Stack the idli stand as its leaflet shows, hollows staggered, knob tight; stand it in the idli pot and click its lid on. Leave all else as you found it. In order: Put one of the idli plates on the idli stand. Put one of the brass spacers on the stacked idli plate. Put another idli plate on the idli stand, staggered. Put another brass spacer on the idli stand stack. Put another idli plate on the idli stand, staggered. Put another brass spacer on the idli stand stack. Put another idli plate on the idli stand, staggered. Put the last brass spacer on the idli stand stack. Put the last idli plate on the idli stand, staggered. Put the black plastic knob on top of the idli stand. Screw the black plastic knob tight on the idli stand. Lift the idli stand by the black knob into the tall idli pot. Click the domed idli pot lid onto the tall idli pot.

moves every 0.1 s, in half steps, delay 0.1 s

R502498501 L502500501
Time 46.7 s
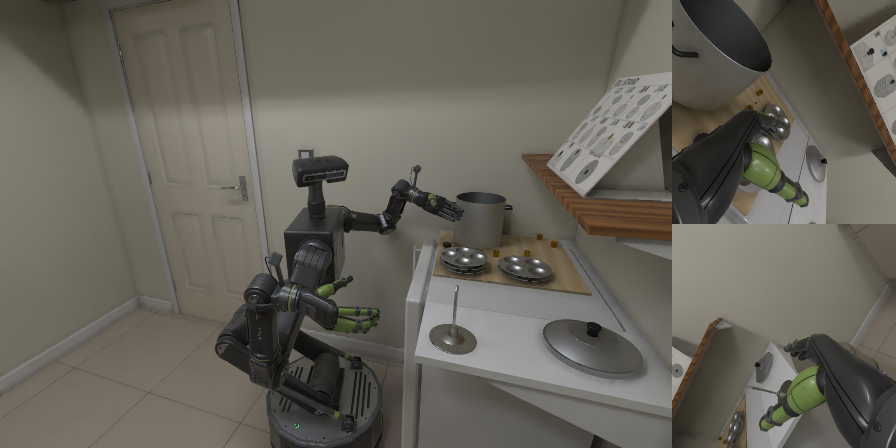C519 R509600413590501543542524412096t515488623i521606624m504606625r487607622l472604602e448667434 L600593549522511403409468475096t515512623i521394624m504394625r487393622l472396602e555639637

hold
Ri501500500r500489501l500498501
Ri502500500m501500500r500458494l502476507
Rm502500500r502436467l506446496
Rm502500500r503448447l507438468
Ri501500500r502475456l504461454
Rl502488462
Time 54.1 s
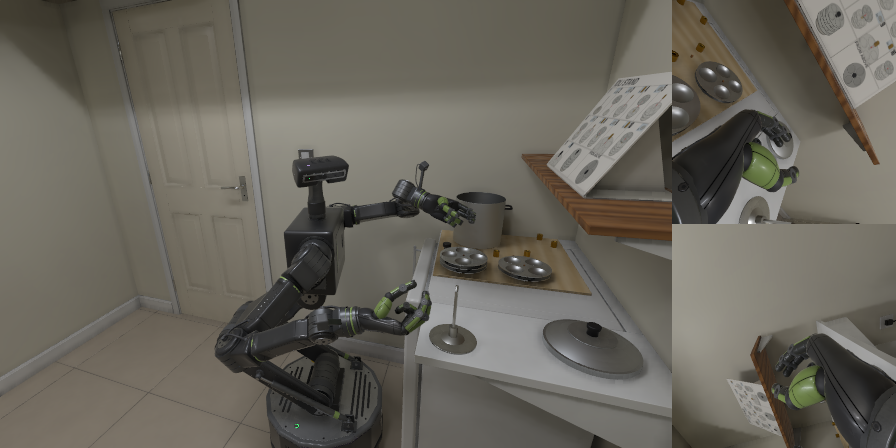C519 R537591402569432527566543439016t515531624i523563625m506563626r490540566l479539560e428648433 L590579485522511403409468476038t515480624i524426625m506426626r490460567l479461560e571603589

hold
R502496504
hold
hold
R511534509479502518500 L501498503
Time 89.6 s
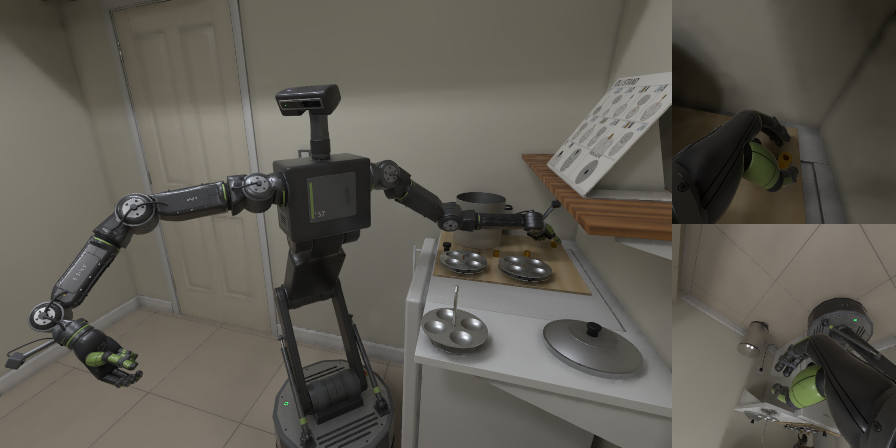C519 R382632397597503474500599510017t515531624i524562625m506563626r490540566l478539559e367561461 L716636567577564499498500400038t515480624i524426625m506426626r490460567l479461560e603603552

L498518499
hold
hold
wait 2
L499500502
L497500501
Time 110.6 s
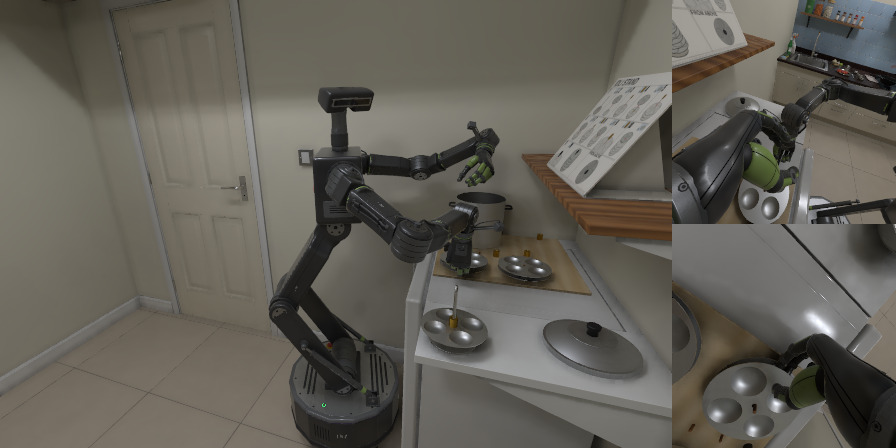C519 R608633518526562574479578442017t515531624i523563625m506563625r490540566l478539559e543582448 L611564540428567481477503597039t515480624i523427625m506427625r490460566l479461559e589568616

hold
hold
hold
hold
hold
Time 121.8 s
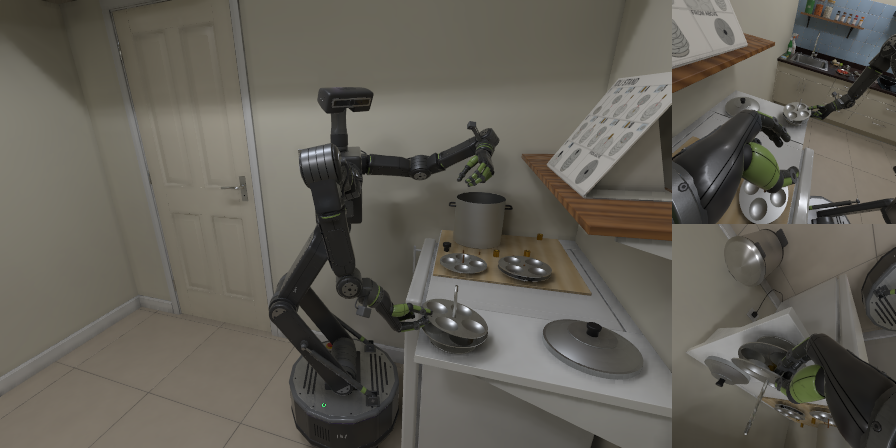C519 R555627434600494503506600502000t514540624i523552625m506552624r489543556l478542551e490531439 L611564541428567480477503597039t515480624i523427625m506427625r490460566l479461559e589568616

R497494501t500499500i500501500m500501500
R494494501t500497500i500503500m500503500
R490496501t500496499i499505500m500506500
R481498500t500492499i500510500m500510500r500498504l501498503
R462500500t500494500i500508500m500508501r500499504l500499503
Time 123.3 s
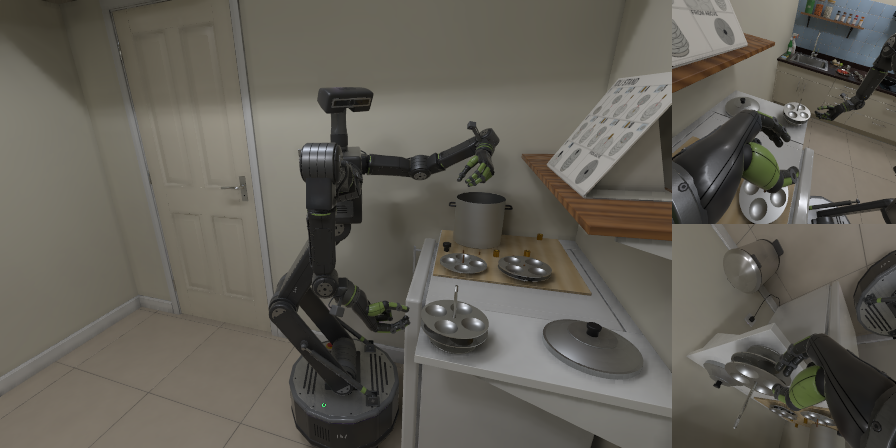C519 R540627435600495503505600501017t514531624i524563625m506563625r490541566l478539560e490529440 L611564540428567481477503597039t515480624i523427625m506427625r490460566l479461559e589567616

B500495469
B500494458
B500492448
B499491439
B499490432
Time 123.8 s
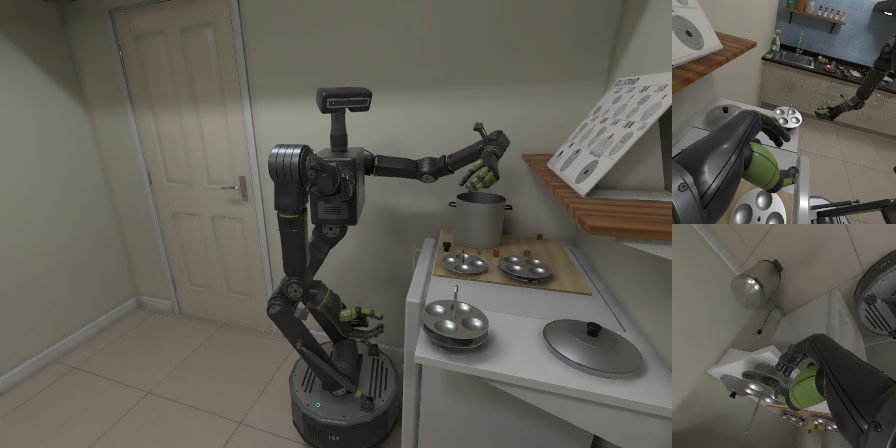C519 R519627426599495488505600500017t514531624i524563625m506563625r490541566l479539560e474529439 L605564520426567491491503600039t515480624i523427625m506427625r490460566l479461559e594567601

B499489427
B499489424
B499489424
B499489426
B500490431
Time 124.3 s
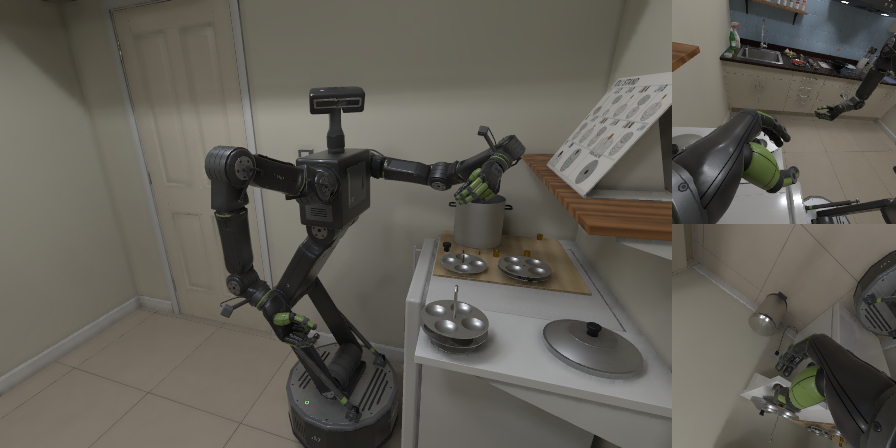C519 R478627420592495461505600498017t514531624i524563625m506563625r490541566l479539560e438529444 L586564486427567512519503598039t515480624i523427625m506427625r490460566l479461559e598567568

B500491437
B499492445
B499493455
B500495466
B500497478
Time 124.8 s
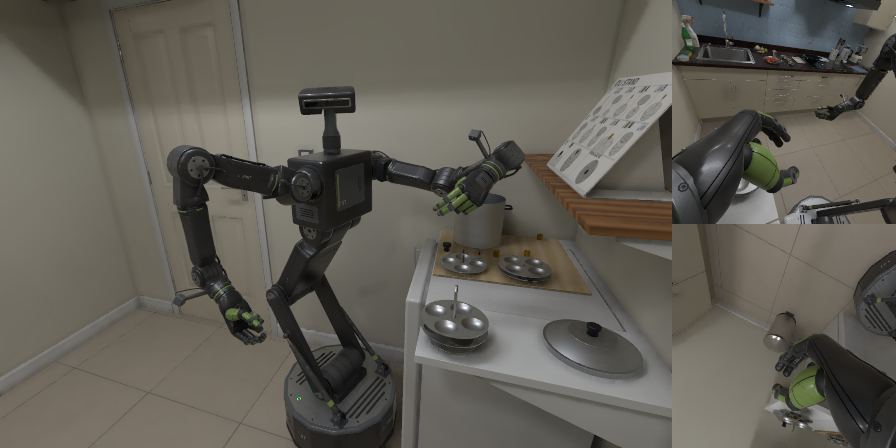C519 R448627422582495443505600497017t514531624i524563625m506563625r490541566l479539560e411529456 L568564466431567527538503592039t515480624i523427625m506427625r490460566l479461559e595567540

B500498490
B501499492
B503499484
B505498470
B507497458
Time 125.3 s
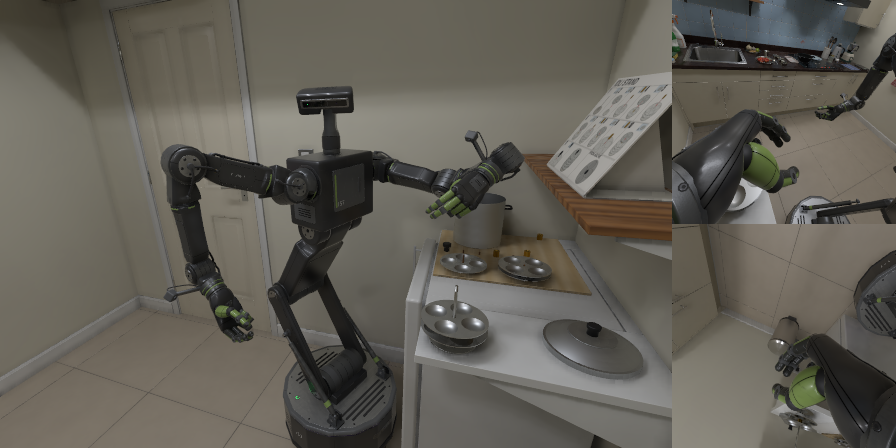C519 R438627425578495437504600497017t514531624i524563625m506563625r490541566l479539560e405529460 L561564460433567531545503589039t515480624i523427625m506427625r490460566l479461559e593567533

B508496447
B509495439
B510495432
B511495427
B512494424
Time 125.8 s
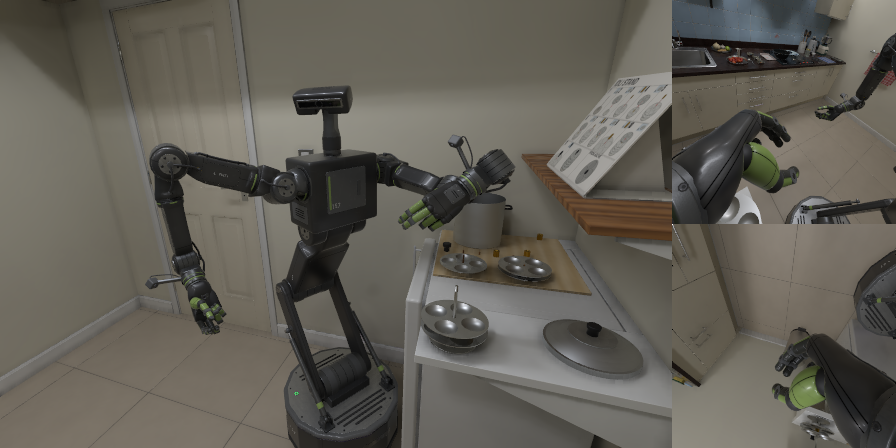C519 R412627434562495422504600496017t514531624i524563625m506563625r490541566l479539560e389529475 L539564441442567546564503577039t515480624i523427625m506427625r490460566l479461559e588567507

B512494424
B511494427
B510495432
B510496438
B508496447
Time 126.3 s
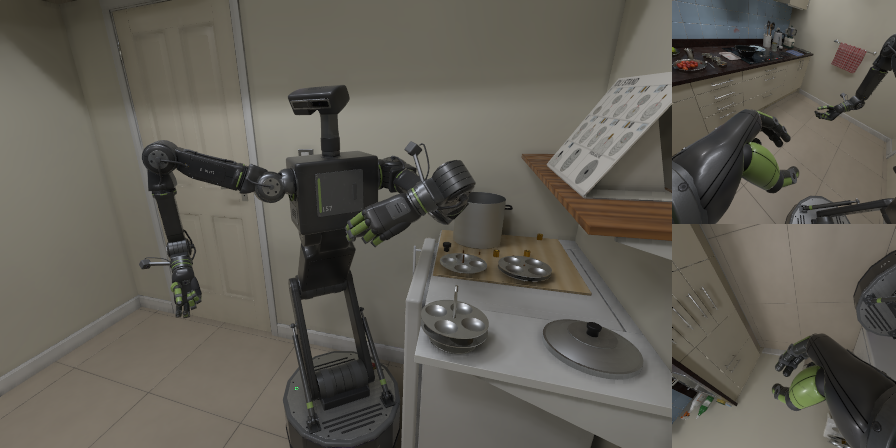C519 R384627454538495408503600495017t514531624i524563625m506563625r490541566l479539560e373529500 L509564426456567560582503557039t515480624i523427625m506427625r490460566l479461559e573567476

B506497458
B505498470
B503499483
hold
hold
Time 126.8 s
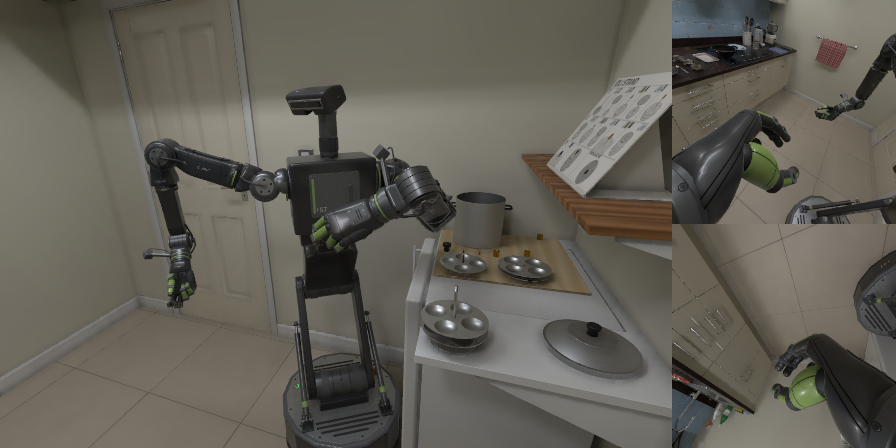C519 R374627465527495404502600495017t514531624i524563625m506563625r490541566l479539560e368529514 L494564422464567565589503546039t515480624i523427625m506427625r490460566l479461559e562567462

hold
hold
hold
L515504495497488498500t500497500i500503500m500503500
L532512487493474493500t500496500i500501500m500502500
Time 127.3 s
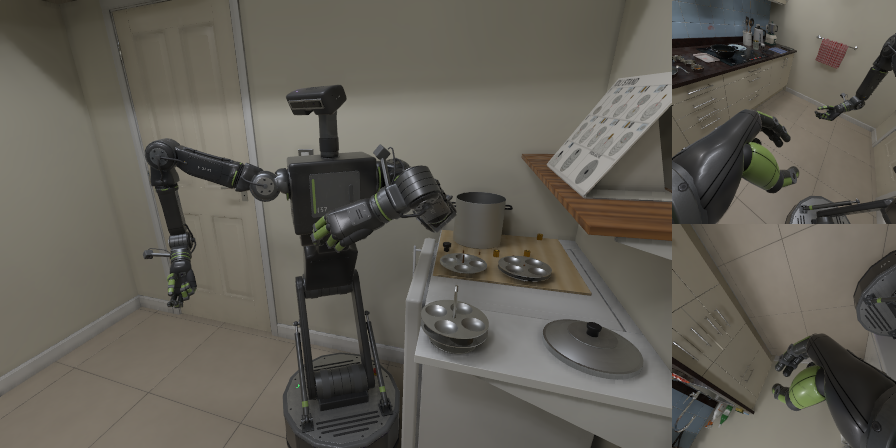C519 R374627465527495404502600495017t514531624i524563625m506563625r490541566l479539560e368529514 L495564422463567564588503547038t515480624i523427625m506427625r490460566l479461559e562567462

L554522478488458490500t501487498i500506499m500506498r500500498l500499498
L571532470481446488500t500497500i500501500m500502500r501500500l501500500
L591542465477444488500t501489497i500507499m500507498r500500498l500500499
L601548464475448487500t500501501i500500501m500500501r500500501l500500501
L604552467476452489500t499505501i500499501m500498501l500500501
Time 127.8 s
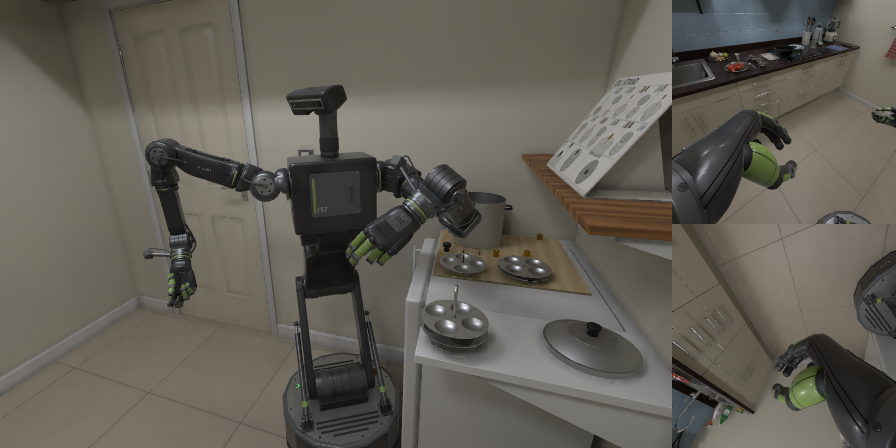C519 R375627465527495404502600495017t514531624i524563625m506563625r490541566l479539560e368529514 L510572414450578537564504577025t516471623i523431625m506432624r490460565l479461559e582576470

L605554469475456491500
L607554473475458494500
L610552475474460496500e563534573
L611552478475460498500
L611550478477460499500
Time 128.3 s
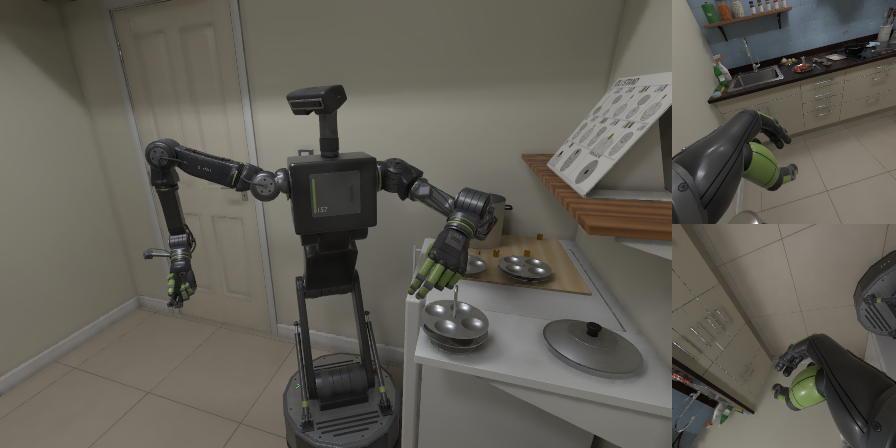C519 R375627465527495404502600495017t514531624i524563625m506563625r490541566l479539560e367529514 L542589402449586492523523595031t515476624i523430626m506430625r490460566l479461560e602586487

L613546479477458502500
L614542480477456502500
L617538484479456503500
L616534486480454506500
L618532490481450507500
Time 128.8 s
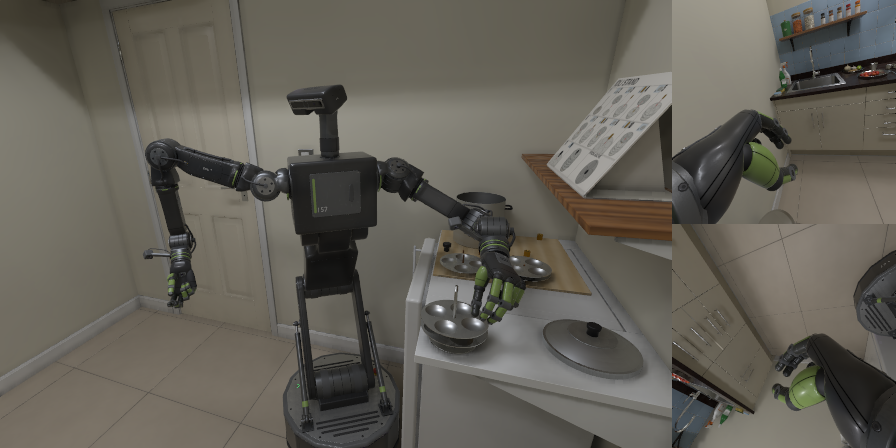C519 R375627465527495404502600495017t514531624i524563625m506563625r490541566l479539560e367529514 L574600395458579455484542589031t515476624i523430626m506430625r490460566l479461560e611595506

L619526492481448507500
L619520495483446508500
L620518498483442508500
L620514505485438509500
L619510514485438509500
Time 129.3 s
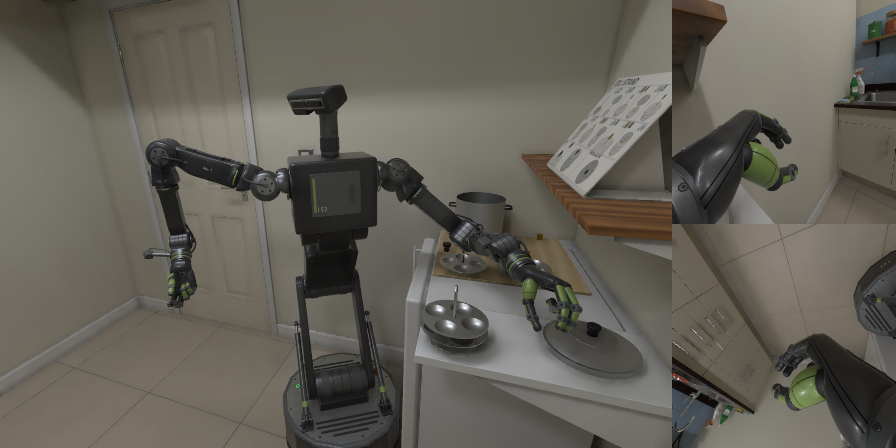C519 R375627465527495404502600495017t514531624i524563625m506563625r490541566l479539560e367529514 L604606393479568430445551566031t515476624i523430626m506430625r490460566l479461560e606608516

L614504522486438508500
L609502529487436509500e431542470
L605500536490434508500e435530464
L601496543489434507500e440518457
L594494553490436505500
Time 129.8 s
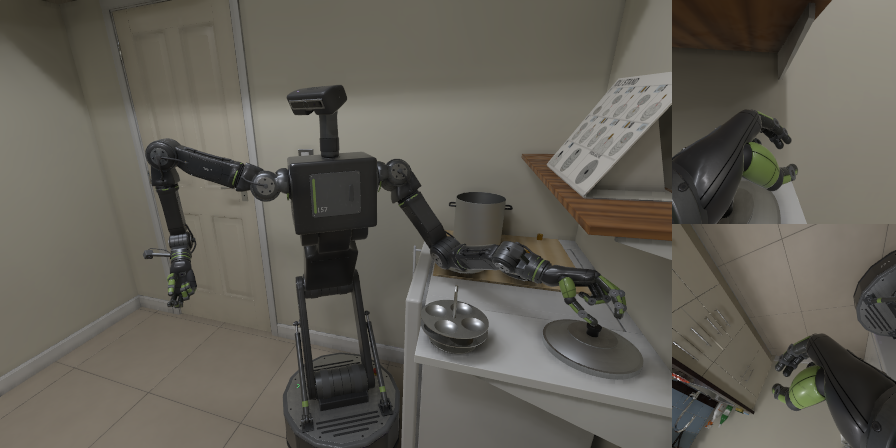C519 R375627465527495404502600495017t514531624i524563625m506563625r490541566l479539560e368529514 L639607401523558422415550513031t515476624i523430626m506430625r490460566l479461560e589621511

L592492561490436505500
L588492570491434504500
L586492578491434504500e489486465
L579494588492436502500
L576494596492438502500
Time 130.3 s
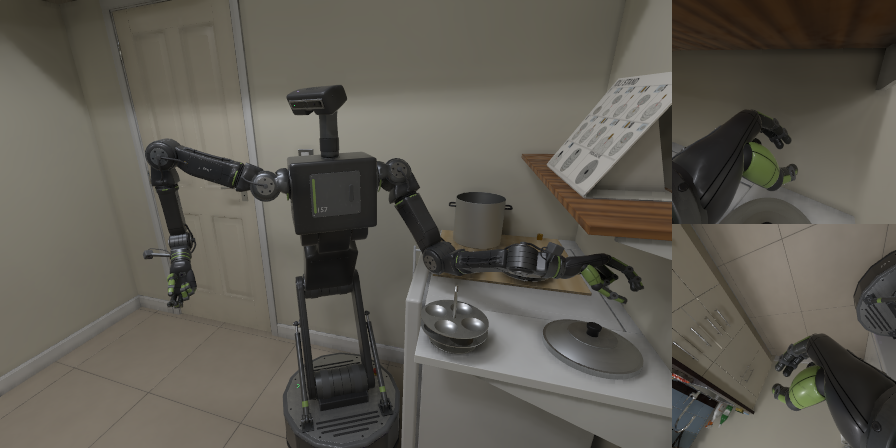C519 R374627465527495404502600495017t514531624i524563625m506563625r490541566l479539560e368529514 L664606420562554442421546459031t515476624i523430626m506430625r490460566l479461560e581621501

L569494601492442502500
L562496603493444500500
L556498606494446498500
L551500610494450498500
L546502614493454500500
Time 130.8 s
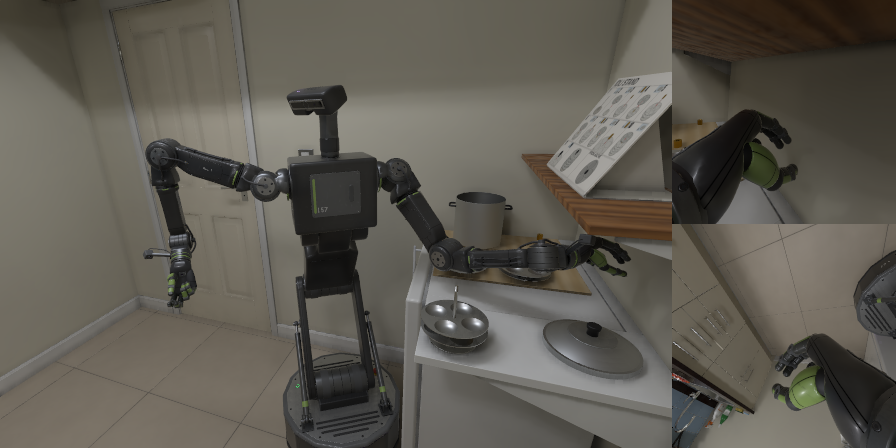C519 R375627465527495404502600495017t514531624i524563625m506563625r490541566l479539560e368529514 L682605449583550477453543423031t515476624i523430626m506430625r490460566l479461560e585616498

L543504615493456500500
L540506616492458497500
L535506610492464497500
L520504569496478500500
hold
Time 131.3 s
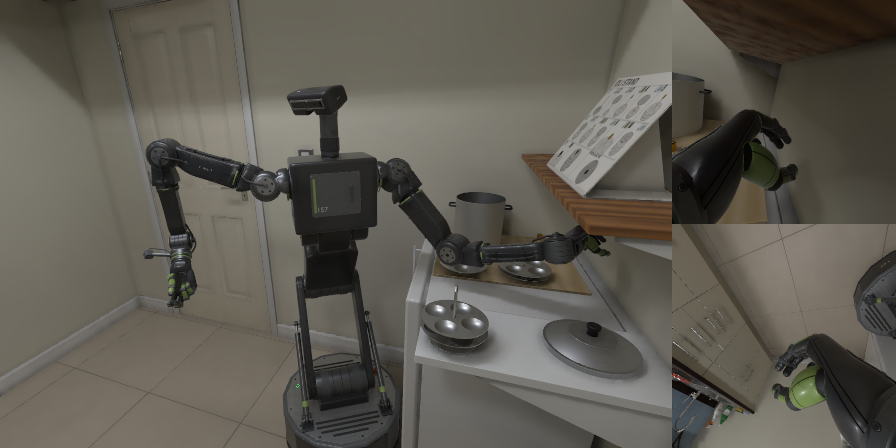C519 R375627465527495404502600495017t514531624i524563625m506563625r490541566l479539560e368529514 L692606478587549504482538409031t515476624i523430626m506430625r490460566l479461560e592615503

hold
hold
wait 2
L500500500
hold
hold
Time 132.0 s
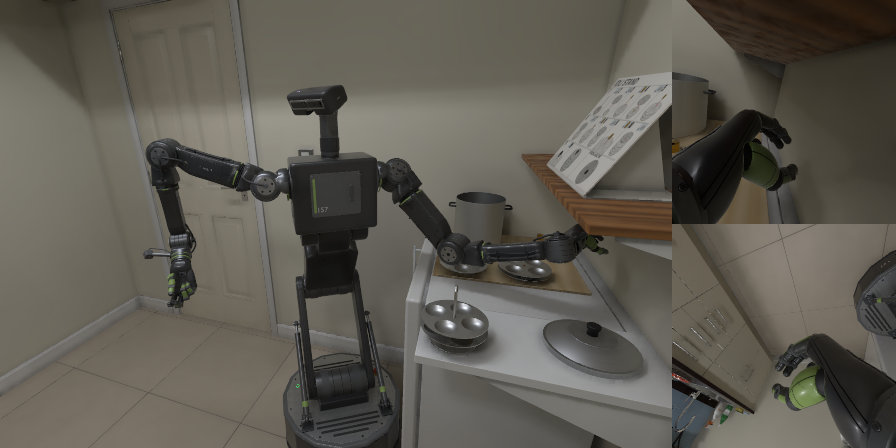C519 R375627465527495404502600495017t514531624i524563625m506563625r490541566l479539560e368529514 L693606481587549507486537408031t515476624i523430626m506430625r490460566l479461560e592615503

hold
L513504551497486498500
L526508602494472498500
L533510623492470497500
L530514624489472498500
L527516621489474498500
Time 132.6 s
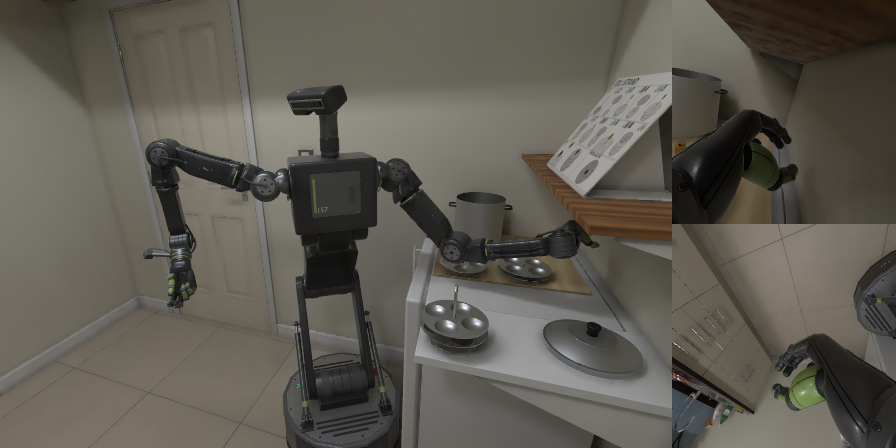C519 R375627465527495404502600495017t514531624i524563625m506563625r490541566l479539560e368529514 L697608499586548518501534406031t515476624i523430626m506430625r490460566l479461560e596615508

L524516622488474500500
L523518621487476501500
L524518622486478500500
L524522622486482500500
L523526621485484502500
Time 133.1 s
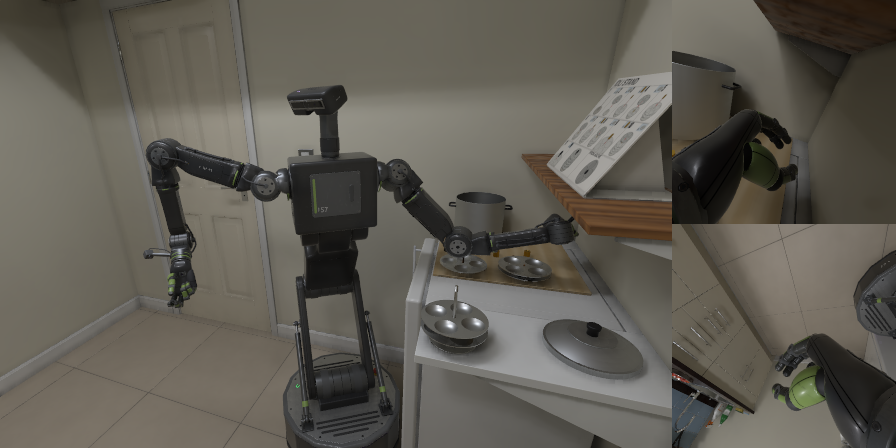C519 R375627465527495404502600495017t514531624i524563625m506563625r490541566l479539560e368529514 L704614533580551531523523405031t515476624i523430626m506430625r490460566l479461560e602614520

L521528620483484504500
L521530620481484504500
L521536620480486506500
L521538615481486507500
L516530591484488506500
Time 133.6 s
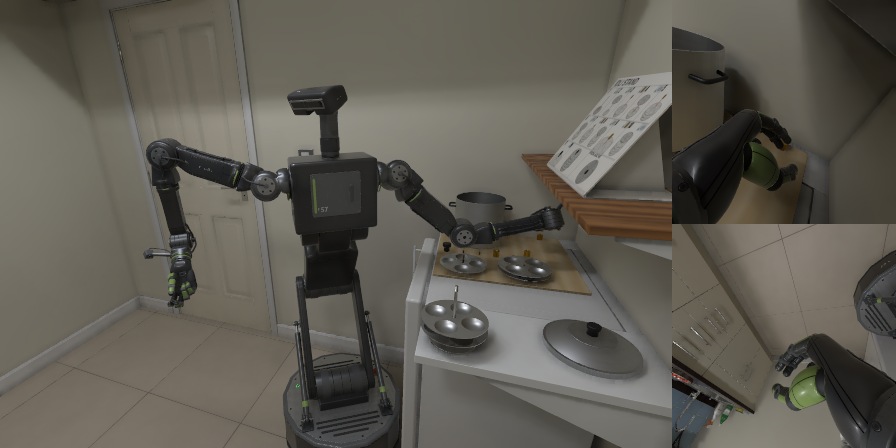C519 R375627465527495404502600495017t514531624i524563625m506563625r490541566l479539560e368529514 L710623566574559533536507407031t515476624i523430626m506430625r490460566l479461560e609611532

L512522560488490504500
L506512528493494503500
hold
hold
hold
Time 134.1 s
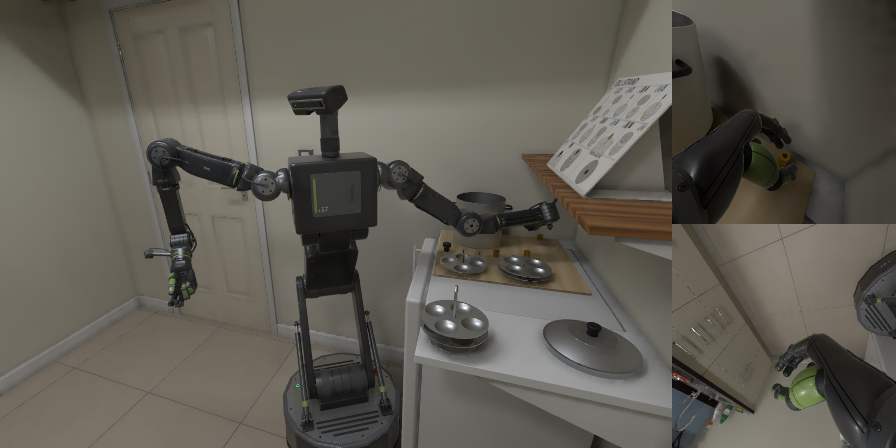C519 R375627465527495404502600495017t514531624i524563625m506563625r490541566l479539560e368529514 L712629580569564532542499409031t515476624i523430626m506430625r490460566l479461560e614604538

L498498499
hold
L500506507
L503520521
L504528527
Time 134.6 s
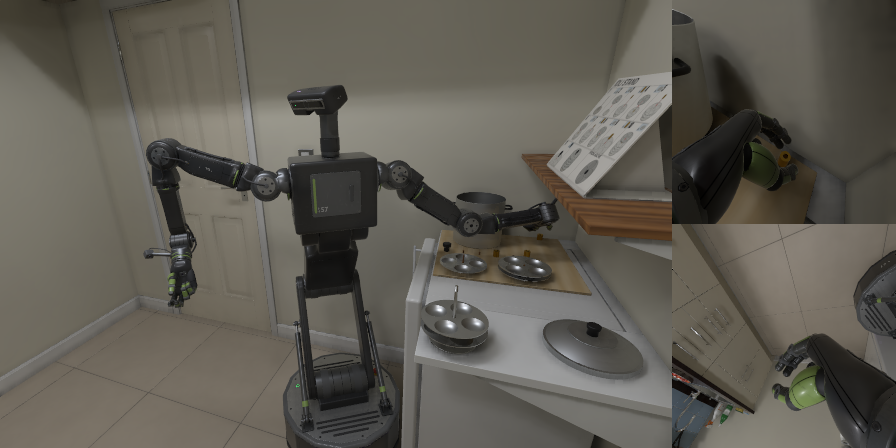C519 R375627465527495404502600495017t514531624i524563625m506563625r490541566l479539560e368529514 L712630582569564532542500409031t515476624i523430626m506430625r490460566l479461560e614604538

L504530524
L502530515
L500528507
L500528500
L499526497
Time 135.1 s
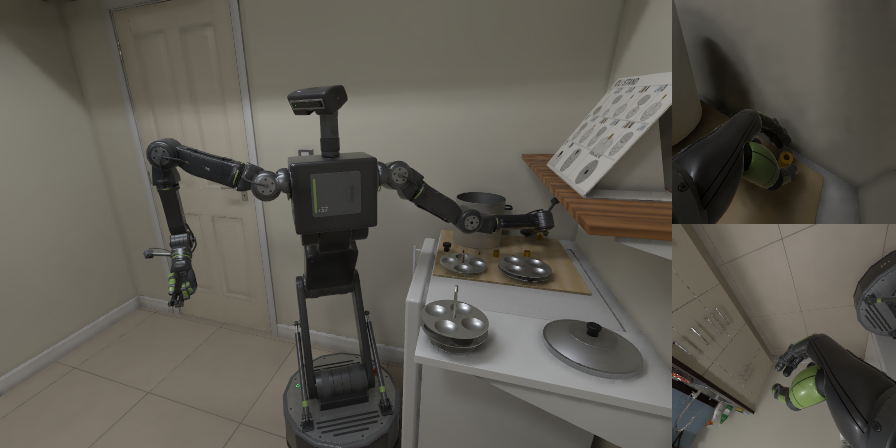C519 R375627465527495404502600495017t514531624i524563625m506563625r490541566l479539560e368529514 L713638587569564532543500409031t515476624i523430626m506430625r490460566l479461560e615603542

L499518497
hold
L498500499
L498498499
hold
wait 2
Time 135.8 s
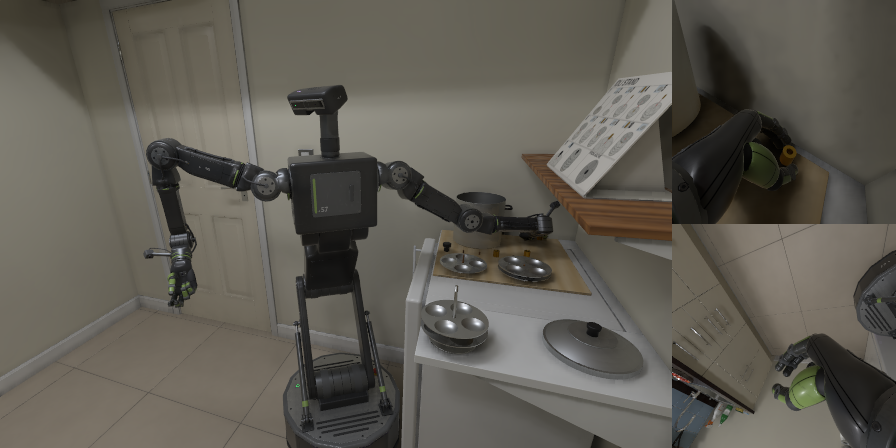C519 R375627465527495404502600495017t514531624i524563625m506563625r490541566l479539560e368529514 L713642586569564532543500410031t515476624i523430626m506430625r490460566l479461560e616602542

L499496497
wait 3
Lt500495500i500506500m500505500
hold
Li500506500m500505500
Lt500497501i500505500m500505500
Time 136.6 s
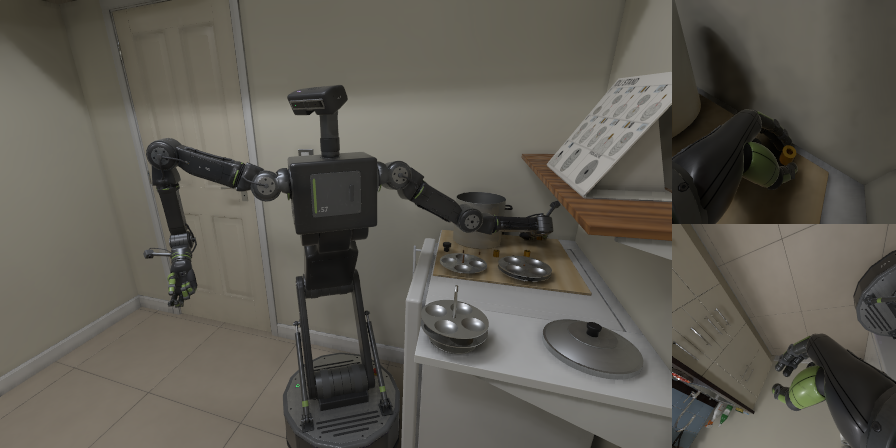C519 R375627465527495404502600495017t514531624i524563625m506563625r490541566l479539560e368529514 L713642586569564532543500410024t515473624i523434626m506434625r490460566l479461560e616602542

Lt500497501m500505500
Lt500496500
Lt501495498i500504498m500502499
L499498497t501485495i499509497m500506497r500500497l500500498
L499492497t502481493i498511496m500508496l501500497
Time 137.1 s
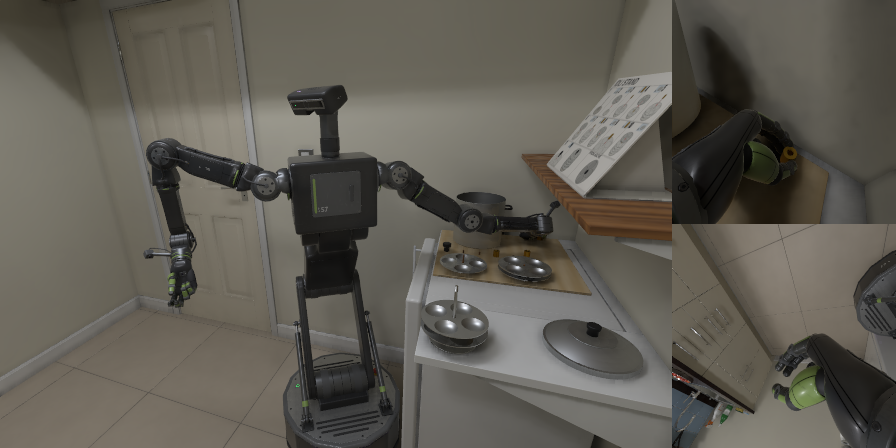C519 R375627465527495404502600495017t514531624i524563625m506563625r490541566l479539560e368529514 L713642586569564532543500410017t515470625i524438626m506439626r490460566l479461560e616602542

L498482499t502482494i498510497m500507497r500500497
L498474499t503482494i498511497m500508497r500500497l501499497
L499470497r500500497
L499462497l501500498
L499450497t502483495m499507497r500500497l500500498
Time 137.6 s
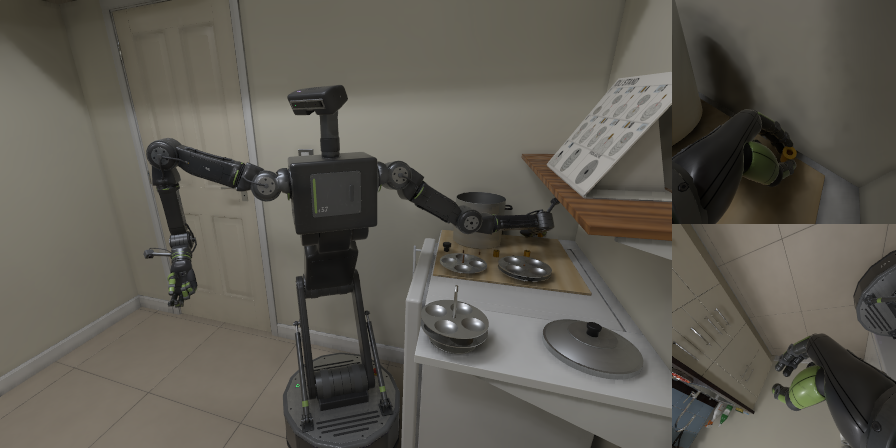C519 R375627465527495404502600495017t514531624i524563625m506563625r490541566l479539560e368529514 L713637586569565532542500409014t515469624i523439626m507440625r490460561l479460555e615603541

L499446497t502485495i499510496m499506497l500500498
L499456497t502486496i499509497r500499497l500500498
L498472499t502487496m500505498l500499498
L498486499i498508497
Lt503487496m500504498r500499499
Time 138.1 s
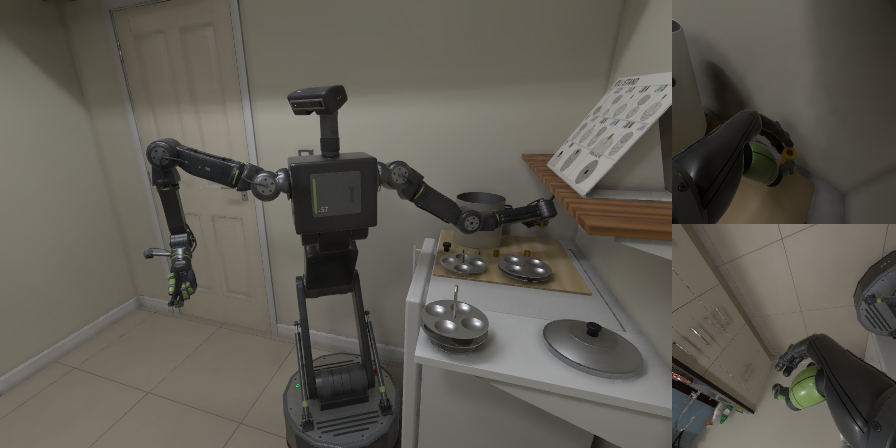C519 R375627465527495404502600495017t514531624i524563625m506563625r490541566l479539560e368529514 L713627586569565532542500409015t514469624i524439626m506440625r490459558l479460553e615603541

Ll500499499
hold
L496494483504498500500t502485495i499509497m499505498r499499499
L492490460512498500500t502483495i499510497m499506498
L484486428518500502500r499499499
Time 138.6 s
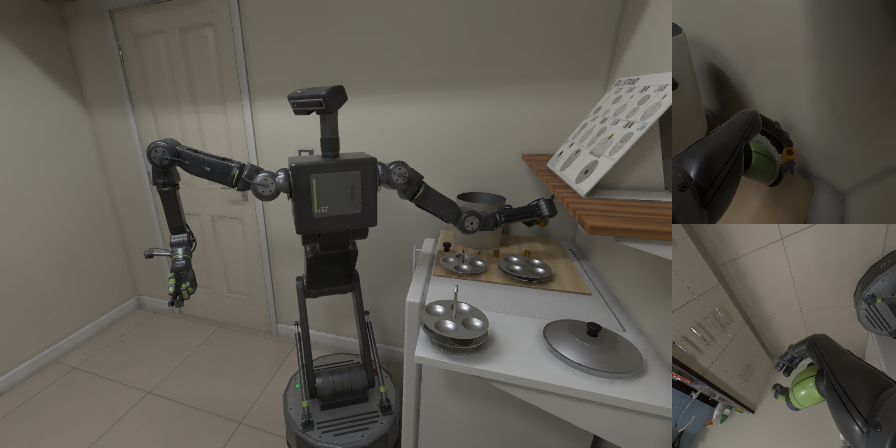C519 R375627465527495404502600495017t514531624i524563625m506563625r490541566l479539560e368529514 L713626585569564533543501410015t515469624i524439625m506440624r490458557l478459551e615603540

L477482398524504503500t503483495r500499499
L472482380527508505500
L471484375526512507500t503485495
L468488378523514508500
L467490380522516509500t503487496m500505498
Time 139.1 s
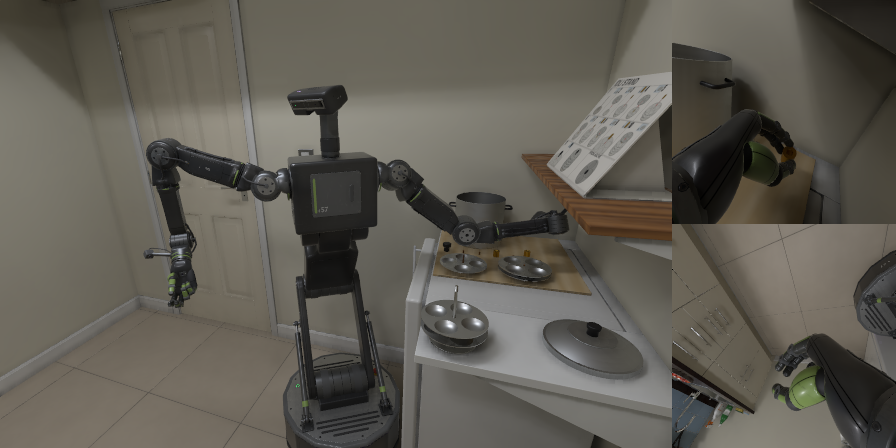C519 R375627465527495404502600495017t514531624i524563625m506563625r490541566l479539560e368529514 L707622563568560543539520410014t515469624i524439626m506440625r490457556l478458551e609609529

L467490380520520510500i498509497
L468488383515524510500
L468486383511526512500
L470486384507530511500
L472484387502534508500
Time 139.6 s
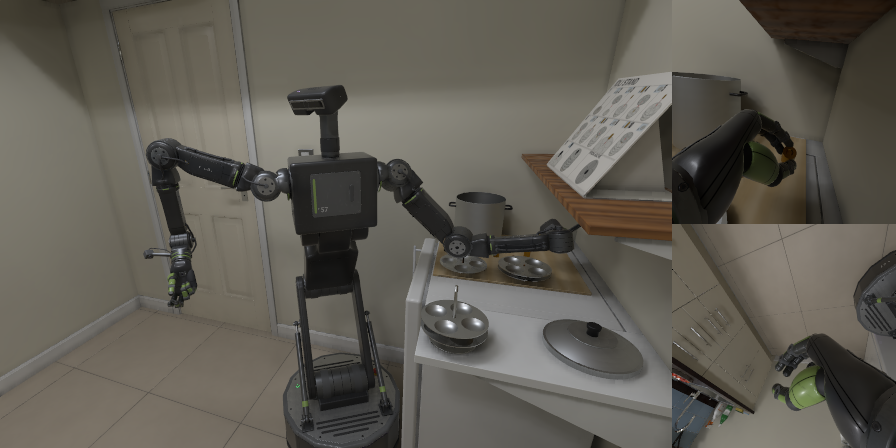C519 R375627465527495404502600495017t514531624i524563625m506563625r490541566l479539560e368529514 L699619530571558540519539410015t515469624i524439626m506440625r490457556l478458551e600615517

L473484386496538507500
L476484388491540506500
L479484387490544505500
L481486388489546502500
L482488387487546501500
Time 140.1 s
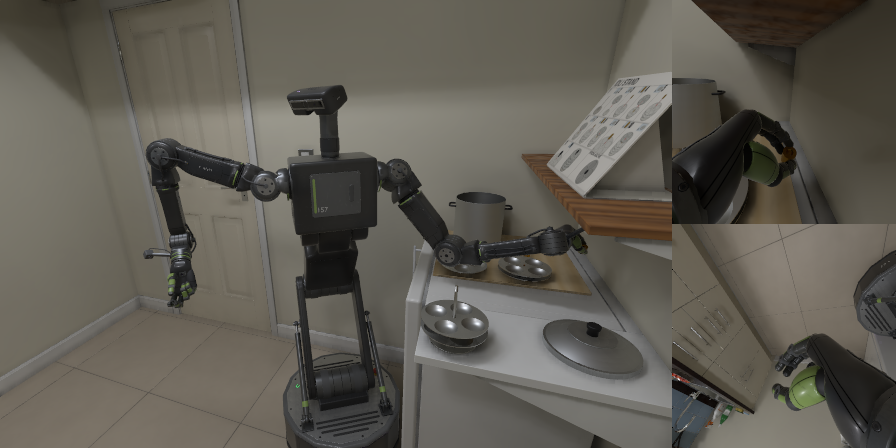C519 R375627465527495404502600495017t514531624i524563625m506563625r490541566l479539560e368529514 L692615494576564510481536409015t515469624i524439626m506440625r490457556l478458551e591619509

L484492388488548500500e482506491
L481494388488550497500e485508498
L478498389488550497500e485508498
L475500390490550496500e487506499
L473500390493552496500e492506502
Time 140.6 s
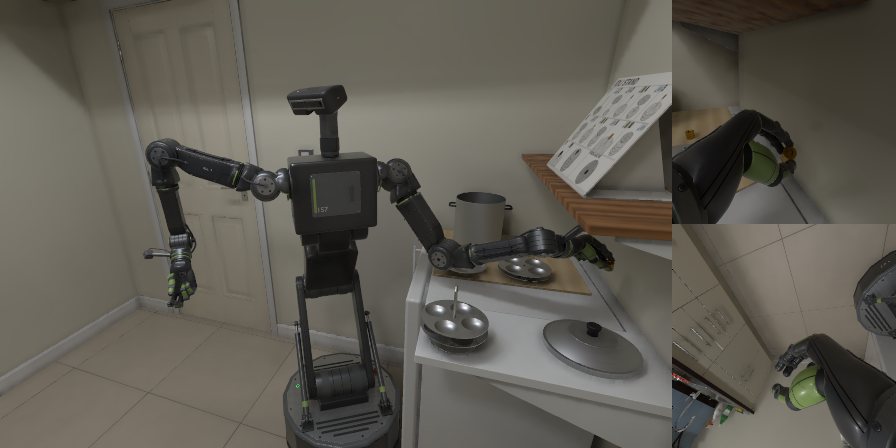C519 R375627465527495404502600495017t514531624i524563625m506563625r490541566l479539560e368529514 L686613461572562468443527423015t515469624i524439626m506440625r490457556l478458551e586621506

L467502391495554497500e496506507
L460504394497556498500e501506510
L454504397498558496500e508504514
L444504405500560496500e515502521
L438504415505560496500e525496528
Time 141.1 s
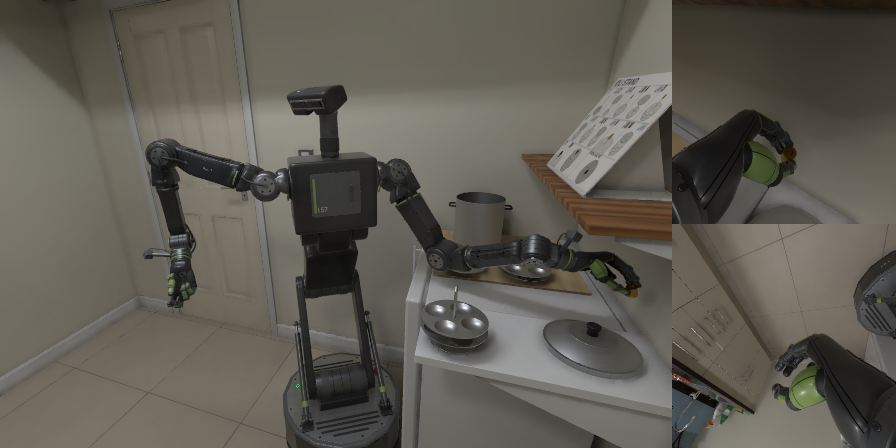C519 R375627465527495404502600495017t514531624i524563625m506563625r490541566l479539560e368529514 L675612430549557434413528459015t515469624i524439626m506440625r490457556l478458551e585622507

L432502428508562498500e537492535
L428500442509560501500e546486539
L422496458511558502500
L417494474513558501500
L413492488514558504500
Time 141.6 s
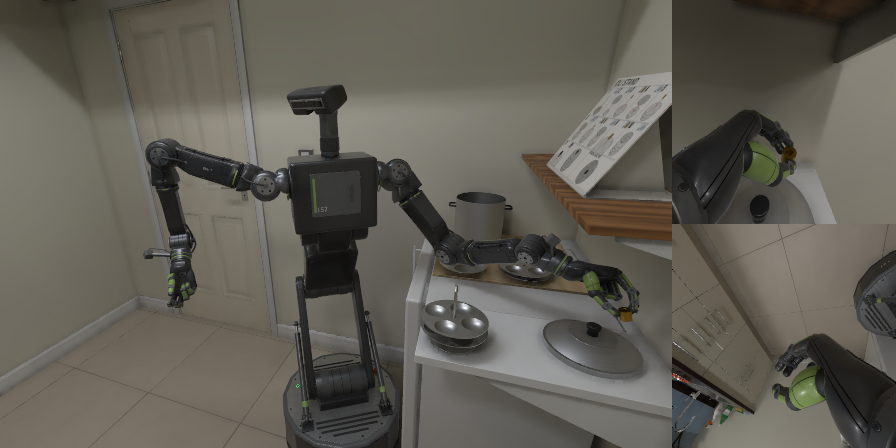C519 R375627465527495404502600495017t514531624i524563625m506563625r490541566l479539560e367529514 L654612410510561422406530512015t515469624i524439626m506440625r490457556l478458551e595619515

L410490500516556505500
L407486512517556506500
L402484523516558508500t501487496i498510497m500504498
L399478533518558509500
L398476542518556509500
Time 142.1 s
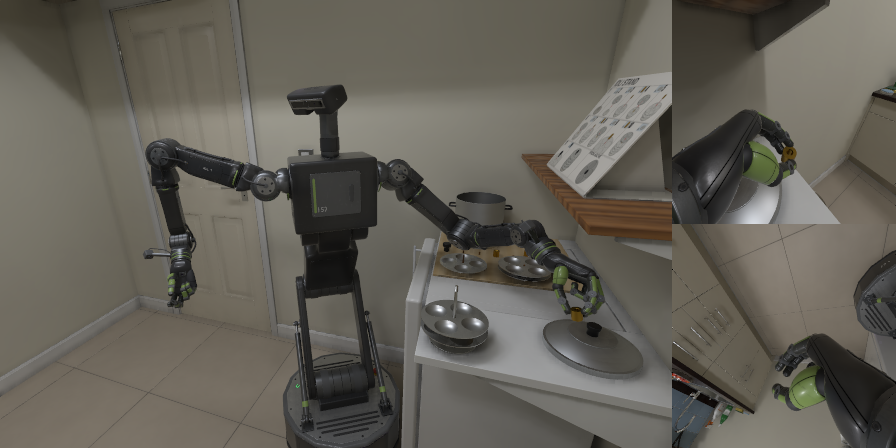C519 R375627465527495404502600495017t514531624i524563625m506563625r490541566l479539560e367529514 L626609410469570436425523562015t515469624i524439626m506440625r490457556l478458551e608610526

L399474547517554511500
L400474553516552512500
L402470557514550511500
L406468559514550511500
L418470555511544512500
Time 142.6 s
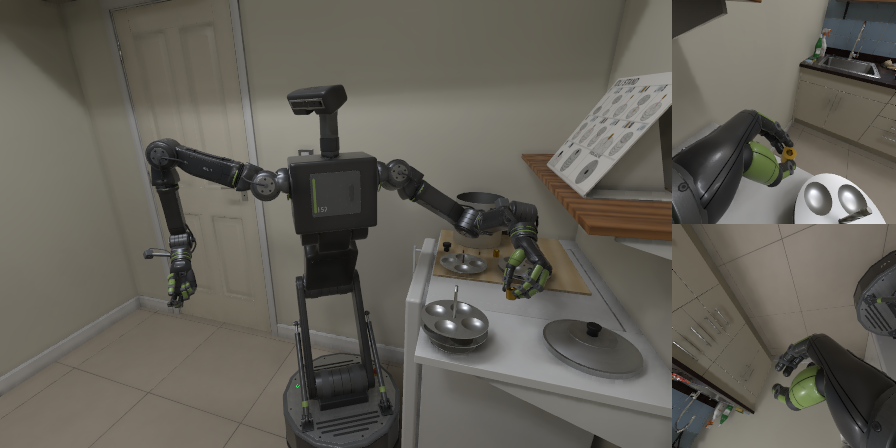C519 R375627465527495404502600495017t514531624i524563625m506563625r490541566l479539560e367529514 L600603422441573466458509591015t514469624i524439626m506440625r490457556l478458551e615602530

L437476543508534510500
L463484529506522506500
L487492513
L500498504
hold
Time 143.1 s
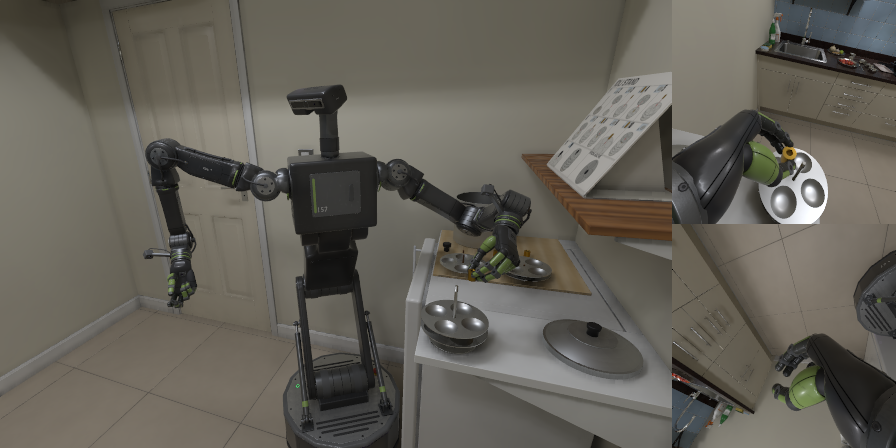C519 R375627465527495404502600495017t514531624i524563625m506563625r490541566l479539560e367529514 L582597434430570492488500599015t514469624i524439626m506440625r490457556l478458551e616600529

hold
Lt503486496m500504499
hold
L502500501
hold
Lt503487497
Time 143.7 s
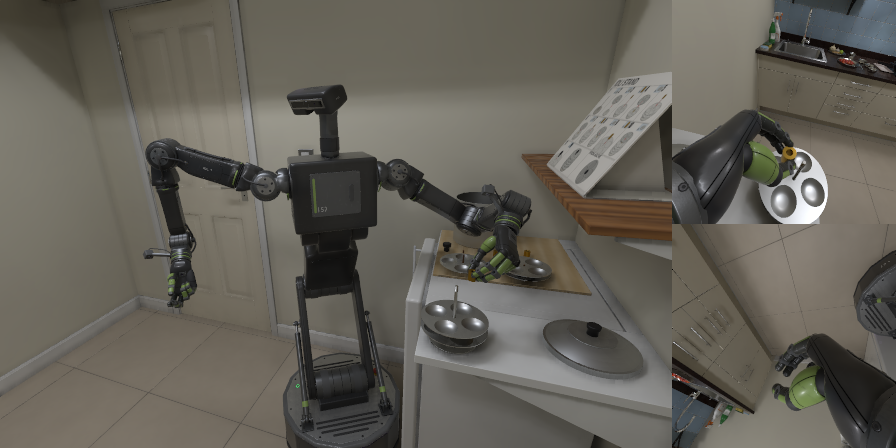C519 R375627465527495404502600495017t514531624i524563625m506563625r490541566l479539560e367529514 L582597434429570492488500599015t514469624i524439626m506440625r490457556l478458551e616600529

L502498501t503488497m500503499
hold
L499498502t503489497i498509497m500502499
L479500503497500501500i499508497
L462502504496500500500t503490497
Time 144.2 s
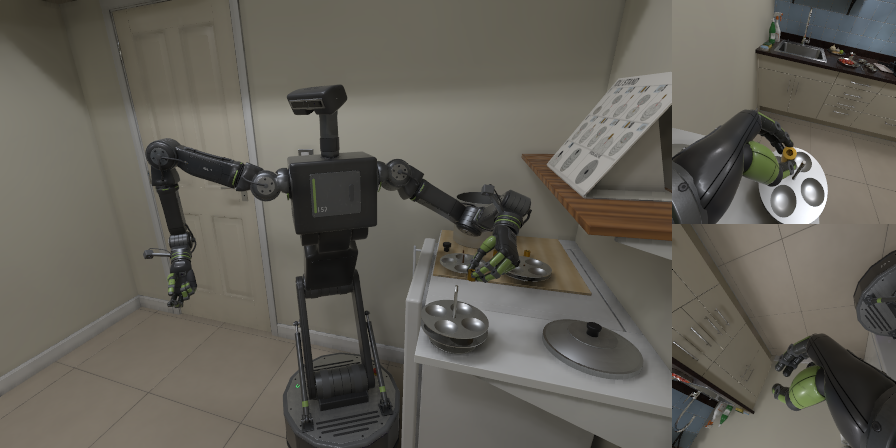C519 R375627465527495404502600495017t514531624i524563625m506563625r490541566l479539560e367529514 L581597434429570492488500599015t515469624i523439626m506440625r490457556l478458551e616600529

L458504502t502490497
L466504502497500501500t502489497
L480510502t502487496i498509497m500503499
L496516502t503486496
L502514501i498510497
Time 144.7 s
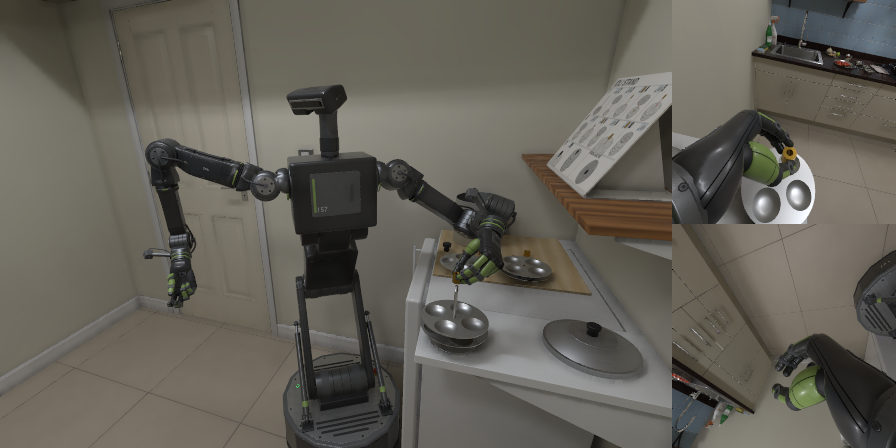C519 R375627465527495404502600495017t514531624i524563625m506563625r490541566l479539560e367529514 L573599435429570490488502599015t515469624i524439625m506440625r490457556l478458551e614603530

L502510501t503486496
L502508501
L502508501
L502510501
L502510501
